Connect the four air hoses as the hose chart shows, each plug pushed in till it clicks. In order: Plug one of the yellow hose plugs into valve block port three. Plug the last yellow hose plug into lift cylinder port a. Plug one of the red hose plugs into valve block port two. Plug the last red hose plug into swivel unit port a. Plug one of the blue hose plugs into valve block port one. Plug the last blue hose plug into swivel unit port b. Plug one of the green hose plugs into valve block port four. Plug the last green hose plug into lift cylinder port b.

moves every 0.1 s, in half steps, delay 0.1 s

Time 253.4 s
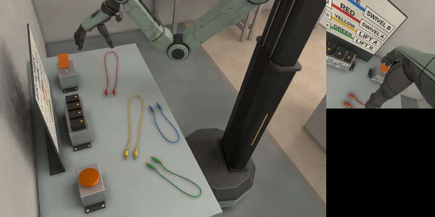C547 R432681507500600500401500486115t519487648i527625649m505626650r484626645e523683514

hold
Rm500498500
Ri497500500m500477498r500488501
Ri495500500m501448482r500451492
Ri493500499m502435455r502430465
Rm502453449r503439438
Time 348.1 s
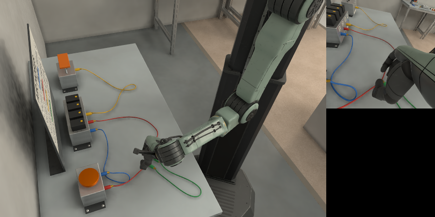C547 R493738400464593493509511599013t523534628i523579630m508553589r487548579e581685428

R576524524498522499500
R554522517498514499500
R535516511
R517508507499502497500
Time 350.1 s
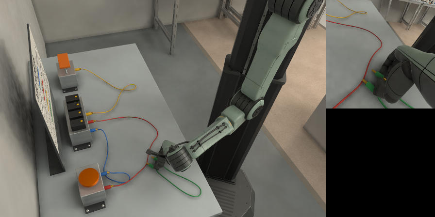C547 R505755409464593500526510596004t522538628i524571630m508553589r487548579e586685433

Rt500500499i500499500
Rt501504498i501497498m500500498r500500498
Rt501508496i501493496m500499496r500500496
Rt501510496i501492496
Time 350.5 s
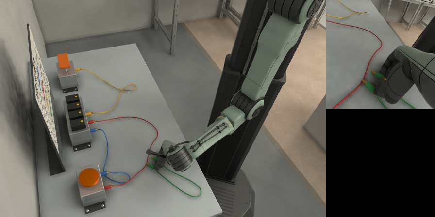C547 R505755409464593500526510596002t522539628i525569630m508553589r486548579e586685433

Rt501509497m500500496r500500496
R500498500t501505499i501496498m500500496r500500497
R502494501t501503500i501496499m500500496r500500497
R503486499m500500496r500501497
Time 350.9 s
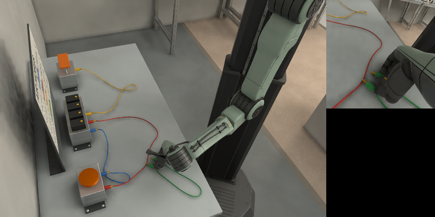C547 R505755409464593499526511596000t522542627i525568630m508552584r487549574e586685433

R503478499m500500496r500501497
R503464499t501505499i500495498m500500496r500501497
R505454498
R505460498t502506498i501494497m500501498r500501498
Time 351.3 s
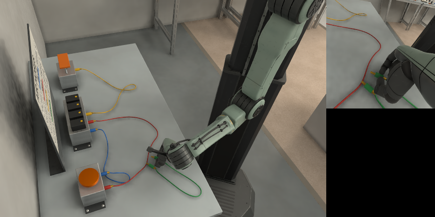C547 R506750409464593499526511596000t522541628i525568630m508552579r486550570e587686433

R504472500t501507497i501493496m500501498r500501498
R502486501t502508497i502492496m500502498r500501498
Rt501505498i501495497r500501499
hold
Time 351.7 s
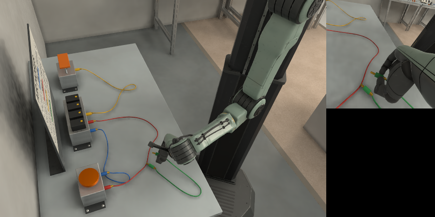C547 R507744408464593499526511596000t522542629i525567631m508553576r486551568e588686434

hold
R487496516501496498500
R471492534501492498500
R450488560502486501500
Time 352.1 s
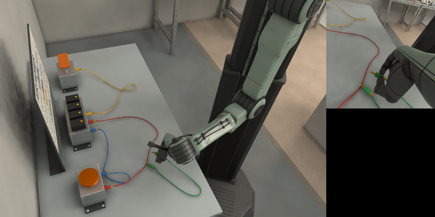C547 R505743410464593499525510596000t522542629i525568631m508554575r486551567e588686434

R435484581502482501500t502506498i501494497
R427484591503480499500t502507497i502492496
R423488591504478500500t502508496i502491495
R419494589505478503500t502509496
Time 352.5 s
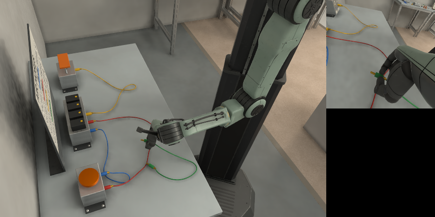C547 R492741426466594495512509599000t522542629i525567631m508554575r486551568e589686436

R418500588505480503500t502510496i502490494
R416504587505480503500i502489494
R416504587505478503500t502511495
R416504587505478503500i501488493
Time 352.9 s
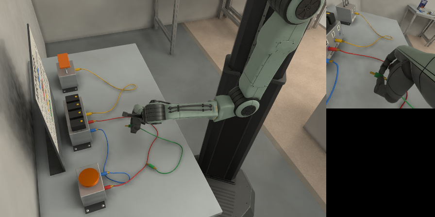C547 R473741444467594492496507600000t522542628i526567631m508554575r486551568e582685436

R415504589505480503500
R415506589505480503500
R415506584505480503500
R417508576504482502500
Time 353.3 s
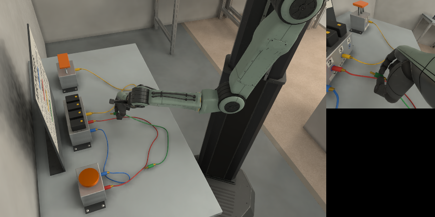C547 R454742463469594489479504598000t522542629i526567631m508554575r486551568e569683438

R419512564504486502500
R426512542504490502500
R435510520
R455506504501498503500
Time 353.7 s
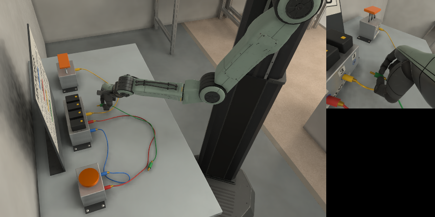C547 R437745477470595487468503595000t522542629i526567631m508554575r486551568e552677444

R473500495
R489498494
Rt502507498i500491495
Rt502504499i500494497
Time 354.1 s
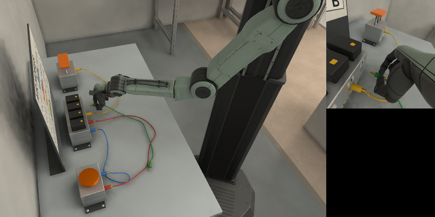C547 R430745477469594487467502594000t522542629i526567631m508554575r486551568e544673445

hold
hold
Ri501494496
R498500499
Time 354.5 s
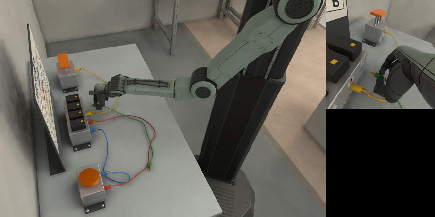C547 R430746477469594487467502594000t523541629i525567631m508554575r486551568e545674445

R493500496
R483500493501498498500
R478500491501496498500
R473498490501496498500
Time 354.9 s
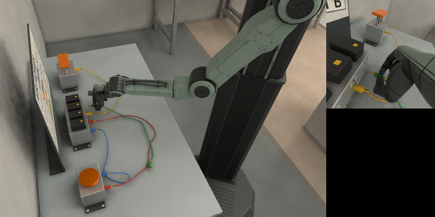C547 R428746476469594487467502594000t523541629i525567631m508554575r486551568e542672445

R480498492
R485498494
R491500495
R492498498
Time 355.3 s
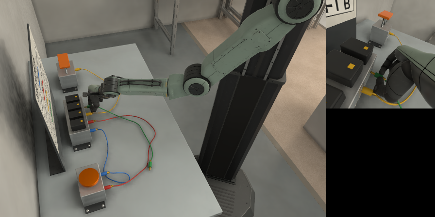C547 R423746474471595487465502594000t523541629i525567631m508554575r486551568e537669445

Rt501506497
R495498497t501507497i501493496
Rt502508497i502492495
Rt502509496i502491494
